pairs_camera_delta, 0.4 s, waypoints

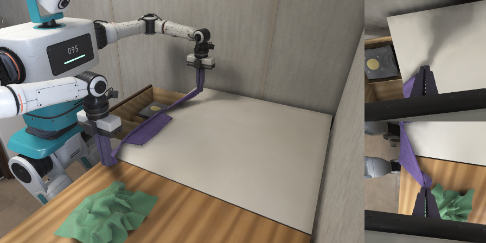R -238 123 852, 0 86 51, 87 25 -43, 4. L 88 -161 1350, 0 86 51, 87 25 -42, 3. Base. Camera 1417, -1 -86 -51

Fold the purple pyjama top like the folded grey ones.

R: position x=+24 y=+27 z=+5 rotation rx=-0.1 ry=+0.1 rz=-0.2 grip=-2 | L: position x=+23 y=+31 z=+3 rotation rx=+0.0 ry=+0.1 rz=-0.2 grip=-3 | base forward=+0 left=+0 turn_left=+0.0
